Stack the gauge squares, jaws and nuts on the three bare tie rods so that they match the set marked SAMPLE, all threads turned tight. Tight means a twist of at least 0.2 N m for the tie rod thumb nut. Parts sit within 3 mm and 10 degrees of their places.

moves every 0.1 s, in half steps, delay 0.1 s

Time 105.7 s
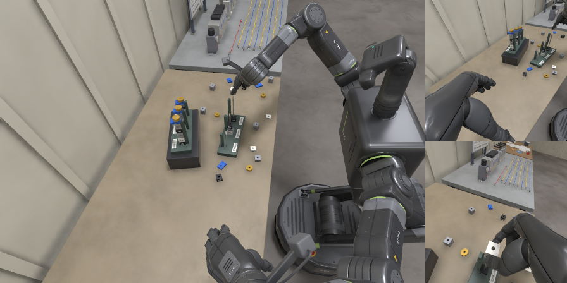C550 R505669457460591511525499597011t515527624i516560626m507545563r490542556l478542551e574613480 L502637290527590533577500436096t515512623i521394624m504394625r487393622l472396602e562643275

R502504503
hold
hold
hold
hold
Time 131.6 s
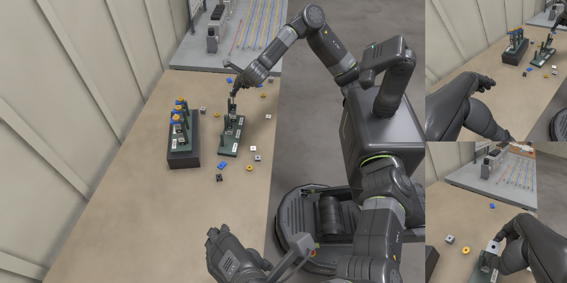C550 R505671457459591510523500597010t515529624i515562626m506545563r490543556l478542551e574614481 L502637290527590533577500436096t515512623i521394624m504394625r487393622l472396602e562643275

R503512500
hold
hold
hold
R502514503
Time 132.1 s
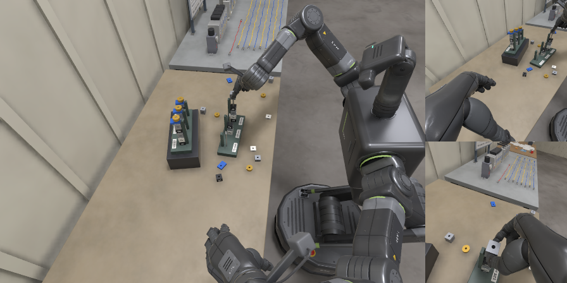C550 R505674457459591509522500597010t515529624i515562626m506545563r490543556l478542551e573615481 L502637290527590533577500436096t515512623i521394624m504394625r487393622l472396602e562643275

R502534503
R501542502
R503538500
R503530500
R504522502
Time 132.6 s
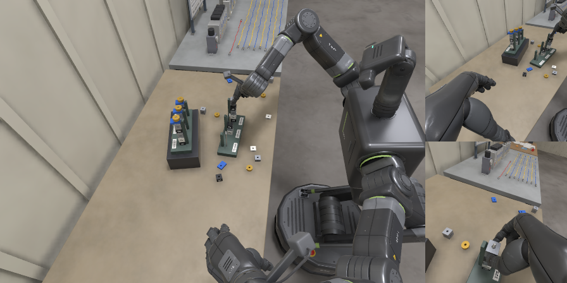C550 R505683457459591509522500597010t515529624i515563626m506545563r490543556l478542551e571618482 L502637290527590533577500436096t515512623i521394624m504394625r487393622l472396602e562643275

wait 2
R501500502
hold
Rt502511497i502489497
Rt501504499i501496499
R501498502t500499500i500501500
R501496502t500499500
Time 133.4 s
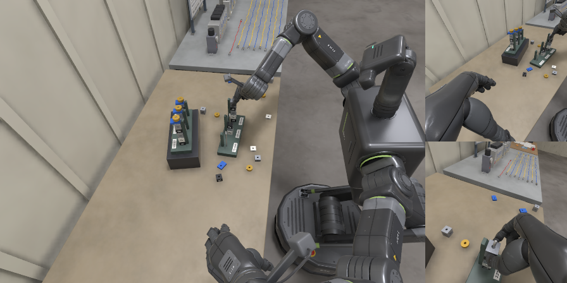C550 R505685457459591509522500597011t515528624i516563626m506545563r490543556l478542551e570620482 L502637290527590533577500436096t515512623i521394624m504394625r487393622l472396602e562643275

R501492502t500498500i500502500
R502484503500494500500t500498500i500502500
R502474503500486500500t500494500i500507500m500500502r500499501l500499501
R497462507500476500500t500490500i500511500r500499502l500500503e527482517
R489454513500468500500t500493500m500498507r500498506l500499504
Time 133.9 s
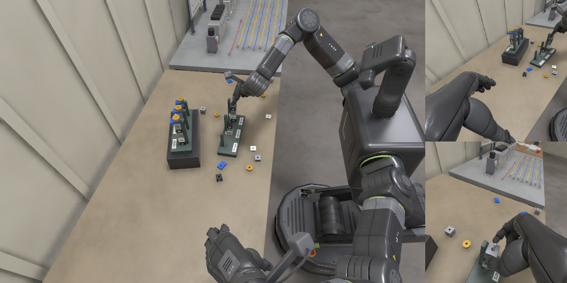C550 R504682457459591506515500599018t515523624i515569626m506545563r490543556l478542551e571618483 L502637290527590533577500436096t515512623i521394624m504394625r487393622l472396602e562643275

R476460522500464500500m500498508r500499504l501498506
R465474527498464501500m500499508r500497504
R458488530498464501500r500499505l500499502
R456498531501464502500m500501503l500500502
R457506533501464502500
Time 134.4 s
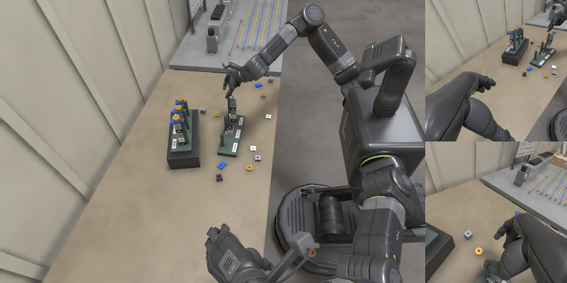C550 R495675463459591492482500598027t515518624i515576626m506543573r490540564l478540558e578618492 L502637290527590533577500436096t515512623i521394624m504394625r487393622l472396602e562643275

R458510530498464501500
R458516530498464501500r500500501
R459518529500466503500l501499501
R459522529501464502500
R461526528500464500500e501530522
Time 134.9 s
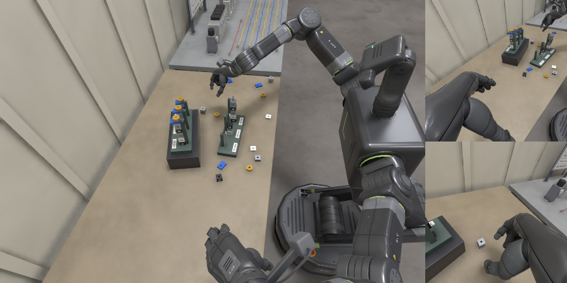C550 R484679470464591479450500587027t515518624i515576626m506544574r490540566l479539560e580627502 L502637290527590533577500436096t515512623i521394624m504394625r487393622l472396602e562643275

R464530528498464501500
R466532524498464501500
R469538522498464501500
R472542520498464501500
R477544519498464501500
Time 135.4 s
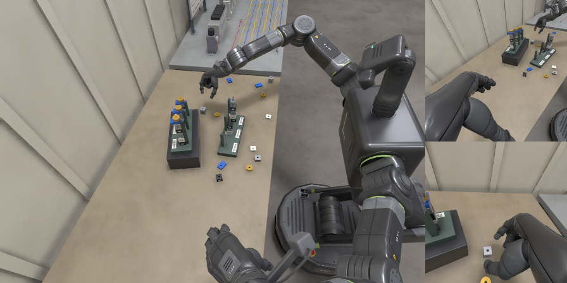C550 R474688476474591468424501564027t515518624i515576626m506544574r490540566l479539560e579636507 L502637290527590533577500436096t515512623i521394624m504394625r487393622l472396602e562643275

R482546516500464503500
R488550511501464502500
R493550507500466500500
R496548505498470501500
R498542504500474503500
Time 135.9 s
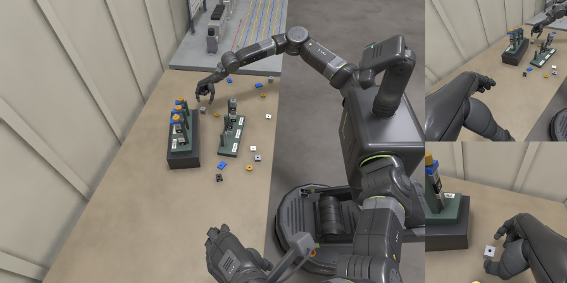C550 R470702479486591461407501536027t515518624i515576626m506544574r490540566l479539560e577649510 L502637290527590533577500436096t515512623i521394624m504394625r487393622l472396602e562643275

R501524502
R503506500500496500500
R503498500
hold
hold
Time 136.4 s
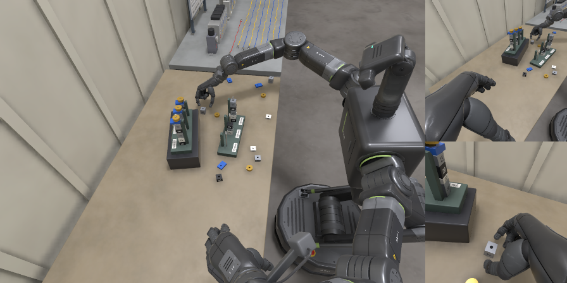C550 R470707479489591459404500527027t515518624i515576626m506544574r490540566l479539560e576655511 L502637290527590533577500436096t515512623i521394624m504394625r487393622l472396602e562643275

hold
hold
R502498499
hold
R503498500
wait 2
R492512503t500505500i499494500
R482528503500498500500
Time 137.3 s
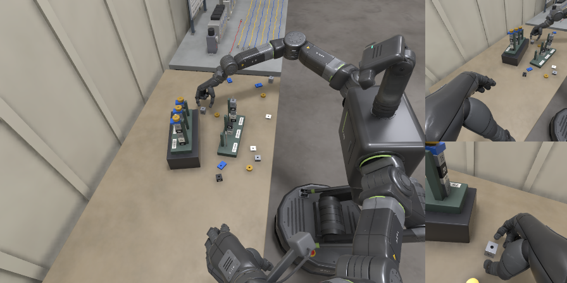C550 R470707479489591459404500527027t515518624i515576626m506544574r490540566l479539560e576655511 L502637290527590533577500436096t515512623i521394624m504394625r487393622l472396602e562643275

R486536500t500505500i500493500
R495532503t500504500i500492500e490510493
R501518502t500504500i500492500
Rt500504500i500492500
Rt500505500i501492500
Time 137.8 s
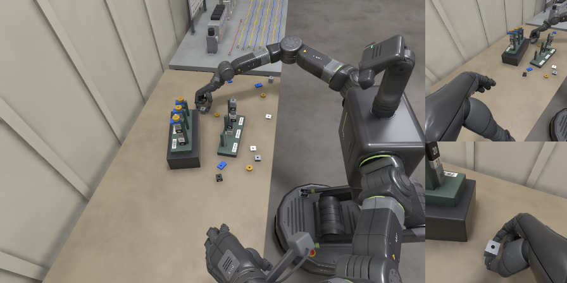C550 R467715479489591459404500527015t515524625i515566626m506544574r490540566l479539560e572658508 L502637290527590533577500436096t515512623i521394624m504394625r487393622l472396602e562643275

Rt500505500i501497499
Rt500503499i501494498
Rt501508497i502489496m500500498r500501498l500501498
Rt501514496i502484495m500500497r500500497l501500497
R504494502t501515496i502484495
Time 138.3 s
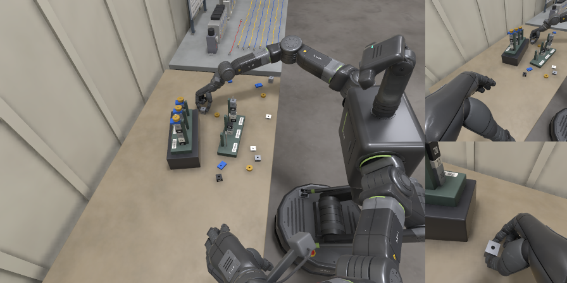C550 R467715479489591459404500527011t515526624i516561626m506544574r490540566l479539559e572658508 L502637290527590533577500436096t515512623i521394624m504394625r487393622l472396602e562643275

R504482502500506500500i502485495m500500497r500500497l501500497
R503464500500514500500m500500497r500500497
R505444494500524503500m500500497r500500497l500500497
R511430487500532500500m500500497r500500497l500500498
R515428477500536500500
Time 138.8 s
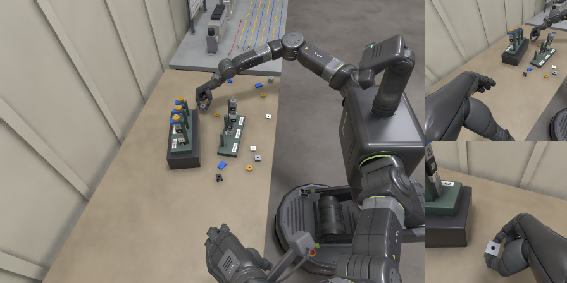C550 R467708479484591461407500536011t515526624i515560626m507544569r490540561l479539555e574652508 L502637290527590533577500436096t515512623i521394624m504394625r487393622l472396602e562643275

R520434466500536500500m500500497r500501497l500501498
R526446457499536498500
R527450449499538498500t502515496m500500497l500501498
R529456445500538500500m500500497r499501498
R531460443500536500500
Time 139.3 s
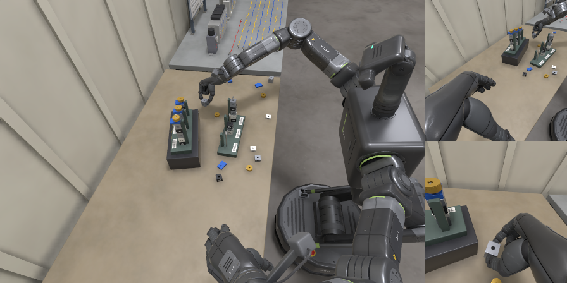C550 R472692469472591468425500566011t515526624i515560626m507544566r491541558l479540552e575636503 L502637290527590533577500436096t515512623i521394624m504394625r487393622l472396602e562643275

R533466440500536500500
R533470437500536500500m500501499r500502499l500501499e480456441
R533472437499536498500e480456434
R533476437499536498500e476468431
R535478436499536498500e476474429
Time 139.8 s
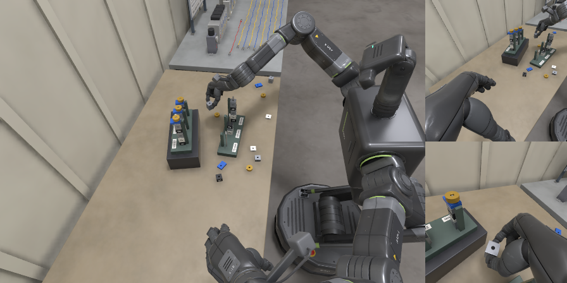C550 R479683453463590480451500587011t515527624i515560626m507545563r490543556l478541551e571624489 L502637290527590533577500436096t515512623i521394624m504394625r487393622l472396602e562643275

R534480434499536498500
R532480435500536500500
R534484434500536500500e468504432
R536488433499536498500e467512430
R534494434499536498500
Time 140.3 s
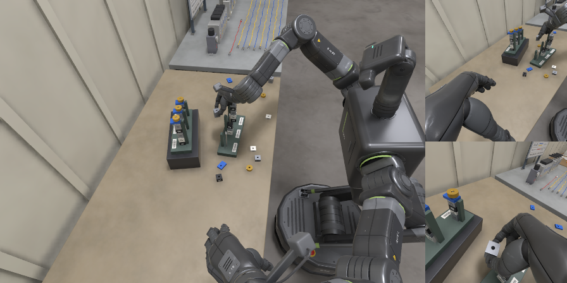C550 R488678435458590493484499599011t515527624i515560626m507545563r490543556l478542551e564619470 L502637290527590533577500436096t515512623i521394624m504394625r487393622l472396602e562643275

R534500434500536500500
R530506439500536500500e475522424
R521516458499532498500e470540448
R512522482499526498500e472544471
R503516498500514500500e482530486
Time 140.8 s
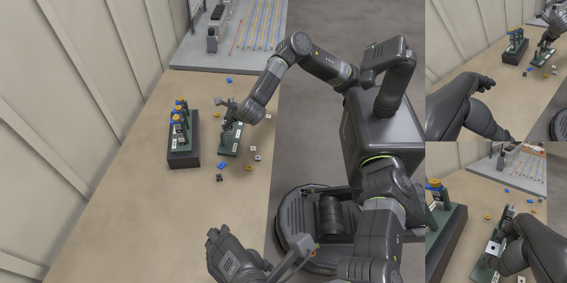C550 R495680419458591507517500599011t515527624i515560626m507545563r490543556l478542551e557624452 L502637290527590533577500436096t515512623i521394624m504394625r487393622l472396602e562643275

hold
hold
R506496501
hold
Rt503515496i502486495
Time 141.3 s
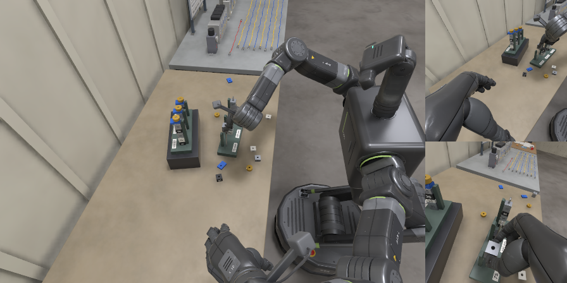C550 R496682418459591510523500597011t515527624i515560626m507545563r490543556l478542551e555628450 L502637290527590533577500436096t515512623i521394624m504394625r487393622l472396602e562643275

R502504503500502500500
R503512505500504500500e491518501
R505518504e488524504
R502520503e489524505
R501510502498500501500
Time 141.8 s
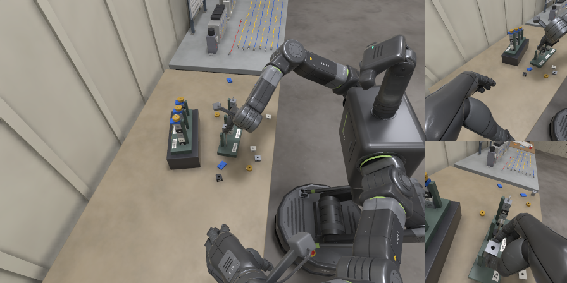C550 R496685419459591511525499597011t516527624i515560626m507545563r490543556l478542551e554631451 L502637290527590533577500436096t515512623i521394624m504394625r487393622l472396602e562643275

R504502502
hold
hold
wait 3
R502496503
hold
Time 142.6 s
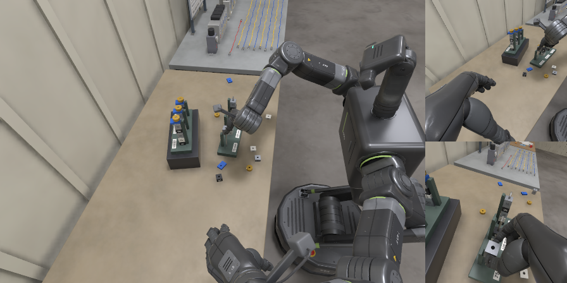C550 R496687419459591510525500597011t516527624i515560626m507545563r490543556l478542551e553632452 L502637290527590533577500436096t515512623i521394624m504394625r487393622l472396602e562643275

hold
hold
R503524500e487530502
R501550502500498500500e475556510
R502562503e480556510
R502560503500498500500t500515496
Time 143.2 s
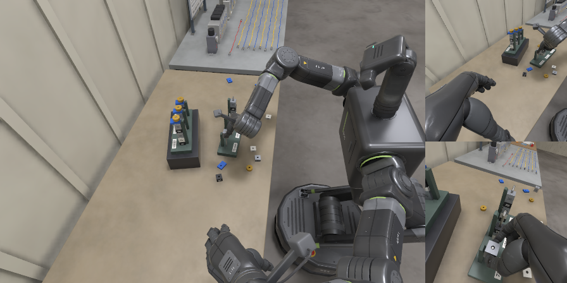C550 R496694419459591510524500597011t516527624i515560626m507545563r490543556l478542551e550638454 L502637290527590533577500436096t515512623i521394624m504394625r487393622l472396602e562643275

R504560502500496500500
R504556502e487542499
R502542503498496501500e490536503
R501526502
hold
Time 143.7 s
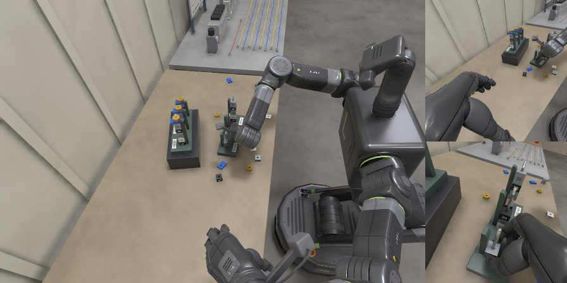C550 R496709419459591508521500598011t515527624i515560626m507545563r490543556l478542551e547649455 L502637290527590533577500436096t515512623i521394624m504394625r487393622l472396602e562643275

hold
R504498502
hold
Rt501511498i501490497
Rt500504499i500497499
Rt500499500i500501500
R503496500t500499500i500501500
R504494502t500498500i500502500
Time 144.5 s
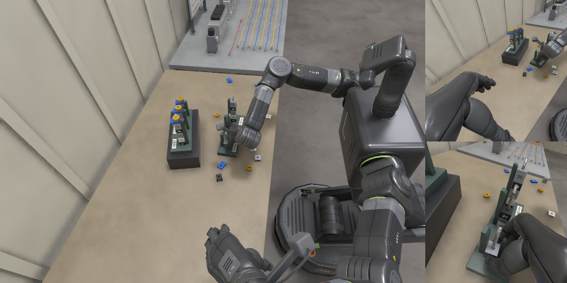C550 R496709419459591508521501598014t515525624i515562626m507545563r490543556l478542551e547649456 L502637290527590533577500436096t515512623i521394624m504394625r487393622l472396602e562643275

R514492500t500498500i500502500e503486493
R529488499500502500500t500495500i500507500m500500502r500499501l500499501e508468494
R550482508502502499500t500490500i500513500m500501504r500499502e515450504
R567480521500504497500t500492500m500499505r500498506l500499504e522438514 Le498500501
R574482538499504496500t500496500m500498508r500499504l501499504e525440529
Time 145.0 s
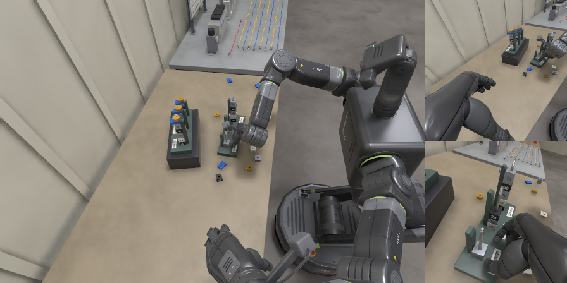C550 R504706420459591509522500598026t515518624i515571626m507546565r490542557l478541552e549643456 L502637290527590533577500436096t515512623i521394624m504394625r487393622l472396602e562643274

R574490552499504496500t500502500m499498507r500499503l501499506e525458549
R571494562498506497500r500498503
R570498568498506494500m500500503r500498503l500499504
R568498567r500499503l500500502e531474557
R565500567499504496500m500500501e542450541
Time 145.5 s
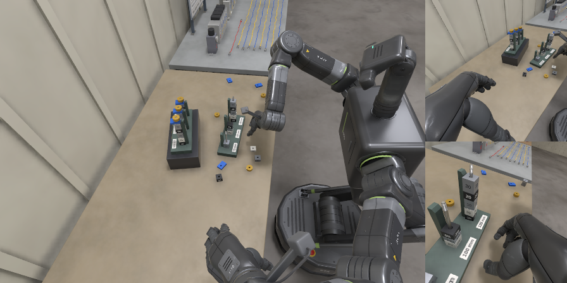C550 R523705435463592510526500597027t515518624i515576626m506543574r490539563l478539559e556632470 L502637291527590533577500436096t515512623i521394624m504394625r487393622l472396602e562643275

R564502569499506496500r500501501e547448538
R564502572499506496500r500501501e543470550
R561504572499506496500r500501501e540490563
R557502570r500501501
R548502557499504496500r500500501
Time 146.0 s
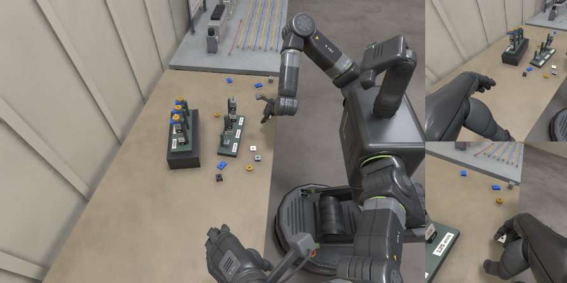C550 R540706454466593510530501595027t515518624i515576626m506543574r490540565l478539559e568623484 L502637290527590533577500436096t515512623i521394624m504394625r487393622l472396602e562643275

R534502540
R518502522
hold
R501498502500502500500
hold
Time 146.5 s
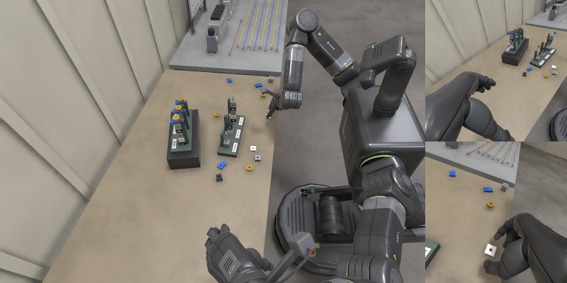C550 R546707461467594511531500595027t515518624i515576626m506543574r490540566l478539559e574624493 L502637290527590533577500436096t515512623i521394624m504394625r487393622l472396602e562643275

R502502503
R507518513
R511536522500498500500
R508542519
R504536509
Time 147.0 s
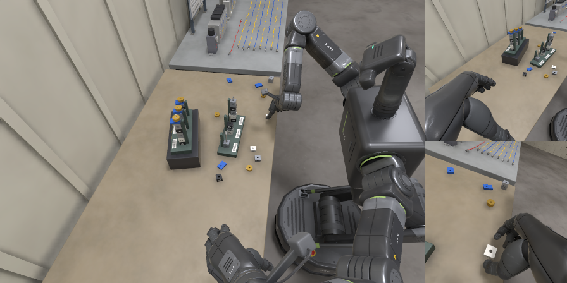C550 R547712463468594510531500595027t515518624i515576626m506543574r490540566l478539559e574626495 L502637290527590533577500436096t515512623i521394624m504394625r487393622l472396602e562643275

R504526502
R503518500e489506491
R503508500
hold
Rt499499500i499499500
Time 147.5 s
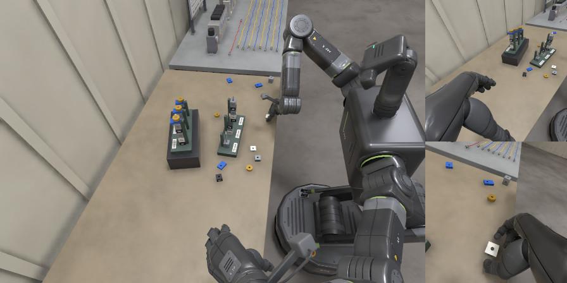C550 R547717464467594511531500595026t516518624i516576626m506543574r490540566l478539559e571629494 L503637290527590533577500436096t515512623i521394624m504394625r487393622l472396602e562643275

hold
Rt499502500i499497500
R501504502t499504500i499495500
R501500502
Rt499505500i499494500
R501500502t500504500i500493500
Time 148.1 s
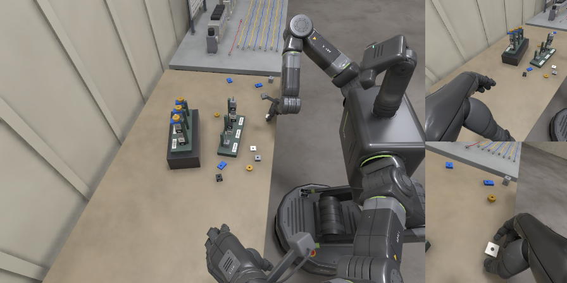C550 R547717464467594511531500595023t515521624i515574626m506543574r490540566l478539559e571629494 L502637290527590533577500436096t515512623i521394624m504394625r487393622l472396602e562643275

Rt500504500i500493499
Rt500504500i500492499
Rt500504500i500493499
Rt500504500i500495500
Rt499505500i500496500
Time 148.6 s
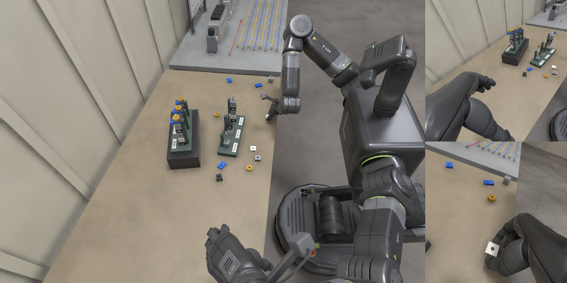C550 R547717464467594510531500595014t516526625i515565625m506543574r490540566l478539559e571629494 L502637290527590533577500436096t515512623i521394624m504394625r487393622l472396602e562643275

Rt499505500i500496500
Rt499502500i500499500
R502498503t500506498i501495498m500500499r500500499
R501492502t500509497i501492497m500500497r500500497l501500497
R499480498t500507498i501493498
R486462488500498500500t500505499i500496499m500500497r500500497
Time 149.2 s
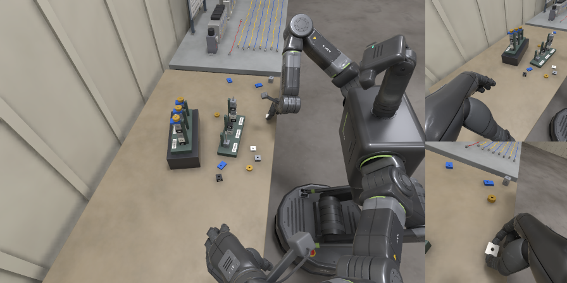C550 R547716464468594510531500595010t515528624i515563625m506544572r490540564l479539558e572629495 L502637290527590533577500436096t515512623i521394624m504394625r487393622l472396602e562643275

R473452475500496500500m500500497r500500497l500500498
R454448459m500500497r500501498l500501498
R440446447500498500500
R433450440500498500500
R431454438501496502500e475484437
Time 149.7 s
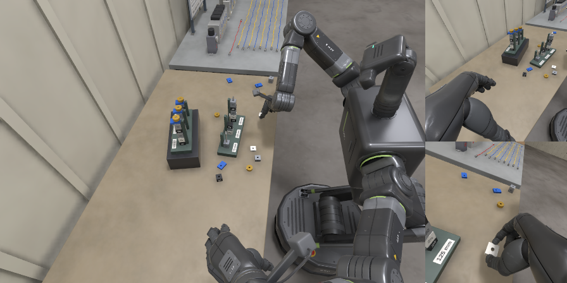C550 R535703453468594510529500596011t515528624i515563625m506544569r490541561l479540555e570623488 L502637290527590533577500436096t515512623i521394624m504394625r487393622l472396602e562643275

R431456438t501506499i501495499m500500499r499501499e475486434
R430456437i501494499
R431458438498498501500t501507498i501493498m500500498r500501498l500500499
R430462437498496501500t501508498i501492498m500501498r500501498l500500498
R429462438i501491498m500500497r500501498l500501498
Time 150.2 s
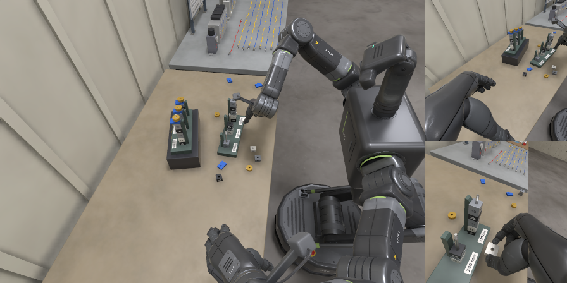C550 R515691436468594509527500596010t515528624i515563625m506544567r490541560l479541554e563621470 L502637290527590533577500436096t515512623i521394624m504394625r487393622l472396602e562643275

R430464437500496503500i501492498m500501498r500501498l500501498
R436470442m500500498
R446476452501496502500e475532441
R461488466e479536464
R477500482e484530477
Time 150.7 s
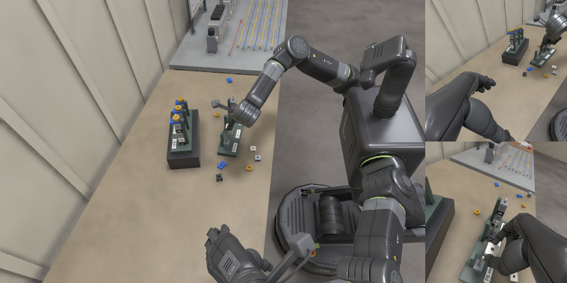C550 R498684420468594509524499597011t516528624i515562625m506544564r490542557l478541552e556626452 L502637290527590533577500436096t515512623i521394624m504394625r487393622l472396602e562643275

R491502494500498503500t501507499i501493498
R500500500t501505499i501496499m500500501l501500501
Rm500500502r500499501l501499502
Rm500500503r500499502
Rt500505499i500495499
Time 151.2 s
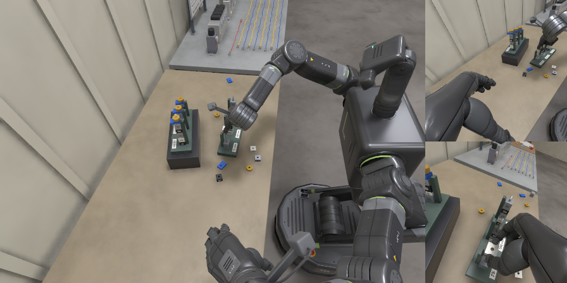C550 R495684418467594508523500597011t516528624i516563626m506544565r490542558l479541553e554630449 L502637290527590533577500436096t515512623i521394624m504394625r487393622l472396602e562643275

R504506502
R505514504e491518504
R504520502e489526508
R502520503e490522503
R503510500e493514497
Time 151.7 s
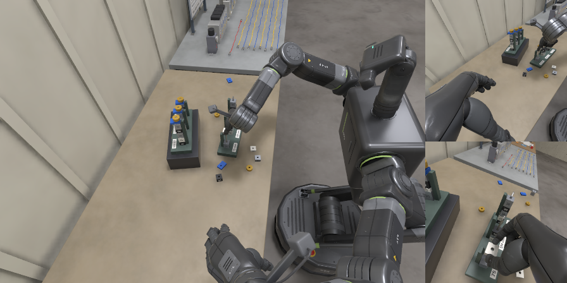C550 R496688419467594508523500597011t516528624i515563626m506544567r490542559l479540554e553632451 L502637290527590533577500436096t515512623i521394624m504394625r487393622l472396602e562643275

R503502500e498506497
hold
hold
R504522502e488528504
R504548502e478558511
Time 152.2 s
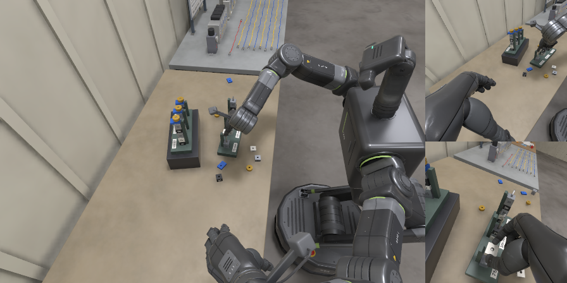C550 R496689419466594508523500597011t516528624i515563626m506544567r490542559l479540554e552634451 L502637290527590533577500436096t515512623i521394624m504394625r487393622l472396602e562643275

R501560502e479562508
R501556502e482560506
R504538502e489544505
R504526502e493530500
R503508500e497516500
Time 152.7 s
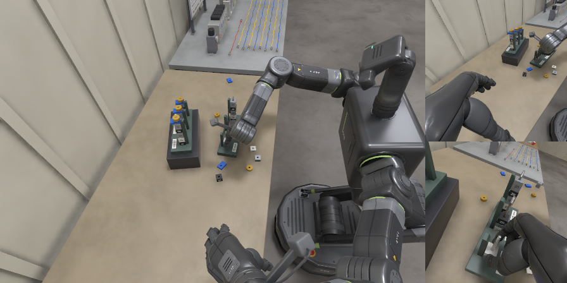C550 R496703419467594508523500597011t516528624i515563626m506544567r490542559l479540554e547648454 L502637290527590533577500436096t515512623i521394624m504394625r487393622l472396602e562643275

R503502500e499508498
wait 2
Rt500504499r500500501
R501498502t500501500i500498500r500500501
Rt500499500i500501500r500500499
Rt500499500i500501500r500500499
R504496502t500498500i500502500
R504492502t500497500i500503500
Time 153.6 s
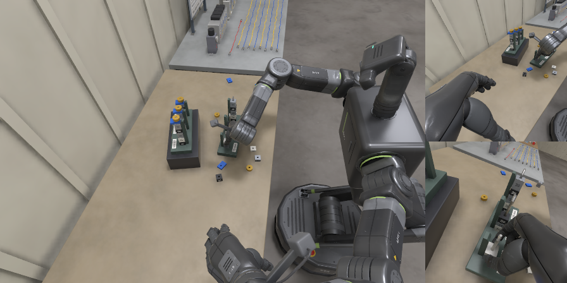C550 R496704419467594508523500597013t516526625i515564626m506544567r490541559l479540554e547650454 L502637290527590533577500436096t515512623i521394624m504394625r487393622l472396602e562643275

R501484502t500494500i500507500m500500501r500500501l500500501
R501474502t500492500i500510500m500500502r500499503
R503454500t500495500m500501503r500498503l500500503e507466490
R504436502m500500502r500498503l500500503e513450491
R504428502m500499505r500499503e515446490
